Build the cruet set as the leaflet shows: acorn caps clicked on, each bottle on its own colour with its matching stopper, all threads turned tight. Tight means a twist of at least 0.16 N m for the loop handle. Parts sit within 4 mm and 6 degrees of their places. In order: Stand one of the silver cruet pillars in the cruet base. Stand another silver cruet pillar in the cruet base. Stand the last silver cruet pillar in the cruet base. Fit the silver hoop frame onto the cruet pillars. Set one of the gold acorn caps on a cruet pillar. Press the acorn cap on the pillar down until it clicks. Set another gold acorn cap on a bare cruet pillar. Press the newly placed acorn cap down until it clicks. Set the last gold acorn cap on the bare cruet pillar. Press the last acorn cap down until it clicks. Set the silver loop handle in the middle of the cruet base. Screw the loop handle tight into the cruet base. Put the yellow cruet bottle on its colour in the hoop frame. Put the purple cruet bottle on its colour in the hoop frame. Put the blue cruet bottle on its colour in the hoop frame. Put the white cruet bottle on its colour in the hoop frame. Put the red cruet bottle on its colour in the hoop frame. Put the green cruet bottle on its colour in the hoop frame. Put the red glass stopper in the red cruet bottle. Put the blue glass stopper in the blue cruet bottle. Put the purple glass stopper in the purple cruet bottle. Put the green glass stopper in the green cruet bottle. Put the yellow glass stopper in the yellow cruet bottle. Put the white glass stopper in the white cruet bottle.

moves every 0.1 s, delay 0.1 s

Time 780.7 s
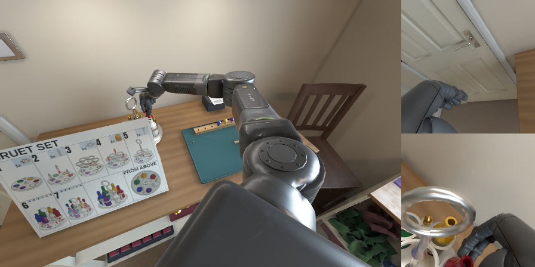C547 R436622399488599490437500577017t515529625i524561625m506561625r490543555l478542551e532563358 L356535269500600500581500442096t515512623i521394624m504394625r487393622l472396602e385541199 E446546

R501494499t500498500i500503500m500503500
R503480498t500493500i500509500m500509500r500498504l500498503
R509468497500501500500t500495500l500499503
R524466493500504499500r500498507l501498506e524483500
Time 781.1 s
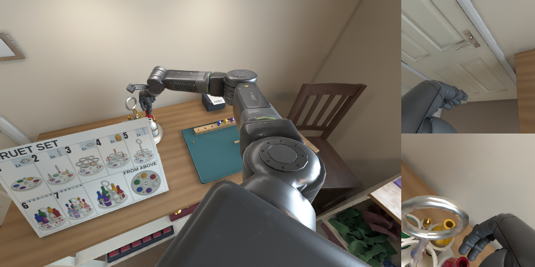C547 R438615399488599490437500578030t515524625i524569625m506569625r490541558l478541553e534561358 L356535269500600500581500442096t515512623i521394624m504394625r487393622l472396602e386541199 E446546

R538474490499508498500r500500504l500500504
R548486488499512497500r500500504l500500503
R552496487499514496500l500500502
R553501486498515495500r500500502
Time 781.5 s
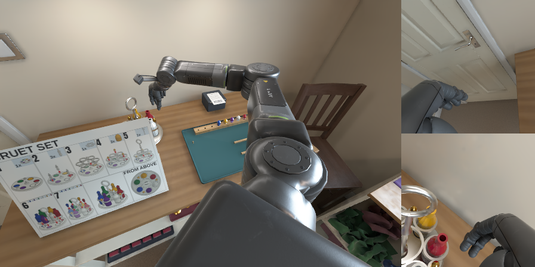C547 R454608395490599491448502585033t514523625i524571625m506571626r490541563l478540557e546557358 L356535269500600500581500442096t515512623i521394624m504394625r487393622l472396602e385541199 E446546

R552501487498517495500r500500502
R550501487498518495500l501500501
R550501487499518495500r500499501
R548501487499518495500
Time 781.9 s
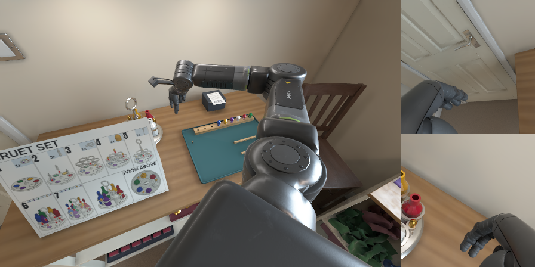C547 R475609390494599491470507595033t514523625i524571625m506571626r490541565l479540559e562555353 L356535269500600500581500442096t515512623i521394624m504394625r487393622l472396602e385541199 E446546

R547501488498518495500l500499501
R545501489498518495500
R544501489498518495500
R543501489499517495500
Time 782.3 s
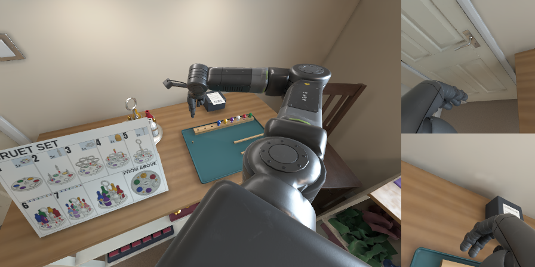C547 R497610385498599490500510599033t514523625i524571625m506571626r490540566l478539560e575552346 L356535269500600500581500442096t515512623i521394624m504394625r487393622l472396602e385541199 E446546

R543501489499518495500
R543501489498518494500
R543500489498518494500
R542500489498518495500e519499485
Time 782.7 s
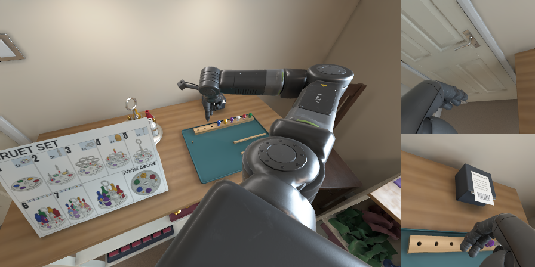C547 R516611381503599488527511596033t514523625i524571625m506571626r490540566l478539560e583549340 L356535269500600500581500442096t515512623i521394624m504394625r487393622l472396602e385541199 E446546

R542501489498518495500e518500484
R542501490499518495500e516497484
R543501489499517495500
R543500489499517495500
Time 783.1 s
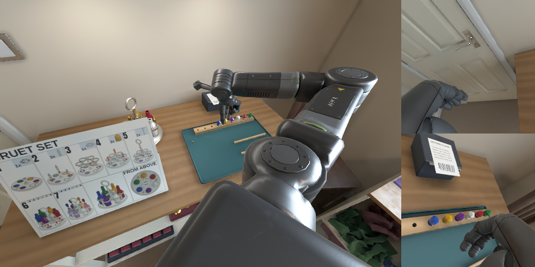C547 R532611378505599485549510587033t514523625i524571625m506571626r490540566l478539560e589549335 L356535269500600500581500442096t515512623i521394624m504394625r487393622l472396602e385541199 E446546

R545500489498518495500
R546501489498518495500
R548501489499518495500e514495479
R549501488499518495500e515495477
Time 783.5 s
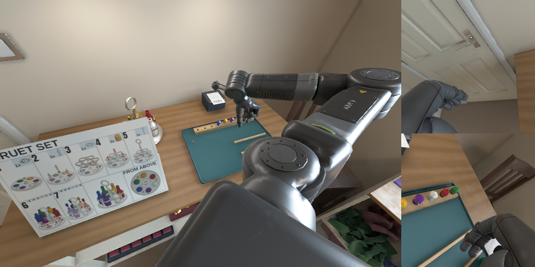C547 R554612373508598481573507568033t514523625i524571625m506571626r490540566l478539560e597545324 L356535269500600500581500442096t515512623i521394624m504394625r487393622l472396602e385541199 E446546

R550501488499518495500e515494476
R551501488498517495500e513493476
R551501488499516496500e512492475
R551502487499514496500e511493475
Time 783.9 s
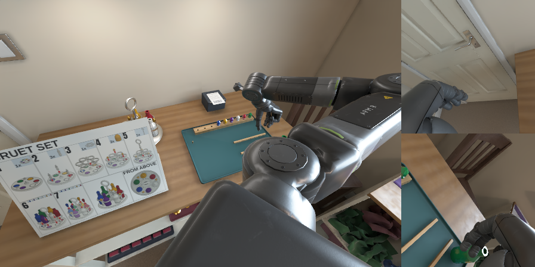C547 R576613368509597477588503548033t514523625i524571625m506571626r490540566l478539560e603542313 L356535269500600500581500442096t515512623i521394624m504394625r487393622l472396602e385541199 E446546

R549502488499512496500e509494478
R542505490499509497500
R530507493
R516506496500501499500
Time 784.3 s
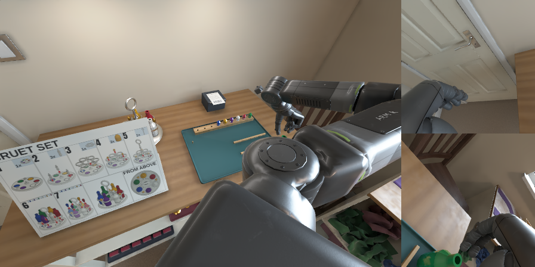C547 R594616364509596475593501536033t514523625i524571625m506571626r490540566l478539560e606540305 L356535269500600500581500442096t515512623i521394624m504394625r487393622l472396602e385541199 E446546

hold
hold
R498498500
hold
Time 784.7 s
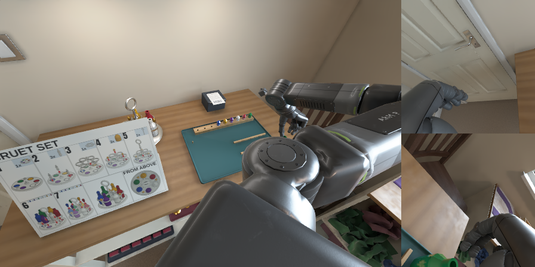C547 R595617364509596475593500536033t514523625i524571625m506571626r490540566l478539560e607540305 L356535269500600500581500442096t515512623i521394624m504394625r487393622l472396602e385541199 E446546

hold
R498499500
hold
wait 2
R498507500
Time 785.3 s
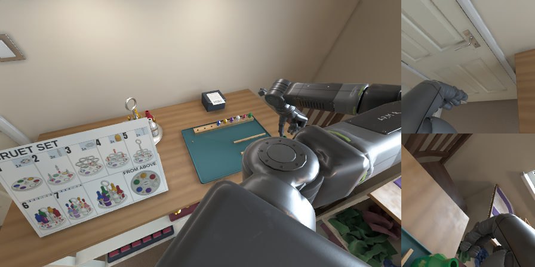C547 R595617364509596475593500536033t514523625i524571625m506571626r490540566l478539560e606540305 L356535269500600500581500442096t515512623i521394624m504394625r487393622l472396602e385541199 E446546

R498515500
R499518501
R499515501
R499509500
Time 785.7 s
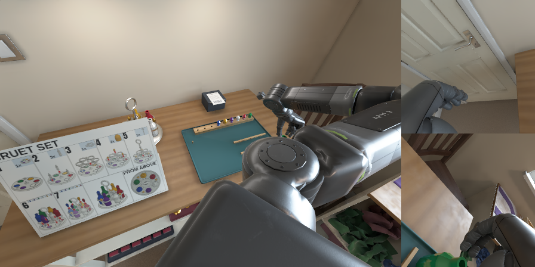C547 R595623364509596475593500536033t514523625i524571625m506571626r490540566l478539560e605541308 L356535269500600500581500442096t515512623i521394624m504394625r487393622l472396602e385541199 E446546

hold
hold
hold
Rt501506500i500495500m500494500
hold
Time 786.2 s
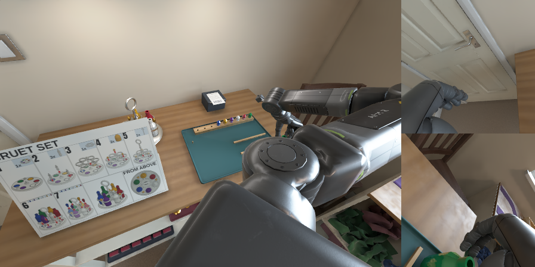C547 R595625364509596475593500536033t514523625i524571625m506571626r490540566l478539560e605541308 L356535269500600500581500442096t515512623i521394624m504394625r487393622l472396602e385541199 E446546

Rt500505500i500495500m500494500
Rt500505500i500495500m500494500
Rt500504500i500495500m500494500
Rt500504500i500495500m500494500
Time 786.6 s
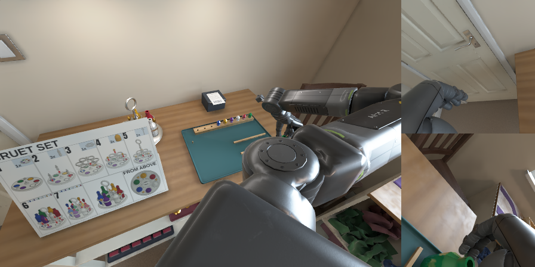C547 R595625364509596475593500536018t515530625i524564625m506562626r490540566l478539560e605541308 L356535269500600500581500442096t515512623i521394624m504394625r487393622l472396602e385541199 E446546

Rt500500499i500495500m500499499
Ri500495500m500500499
Ri500495500
hold
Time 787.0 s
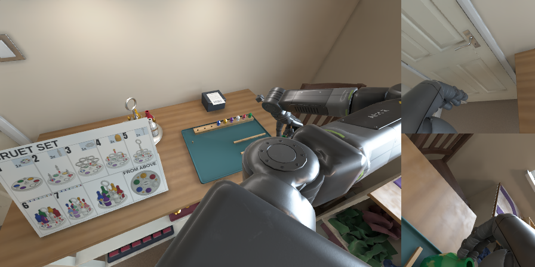C547 R595625364509596475593500536015t515530624i524558626m506562626r490540566l478539560e605541308 L356535269500600500581500442096t515512623i521394624m504394625r487393622l472396602e385541199 E446546

Rt500505499i499499499m500497499
Rt501508499i499498499m500496499r500500497l501500497
R499498499
R499496499i499497499r500500497
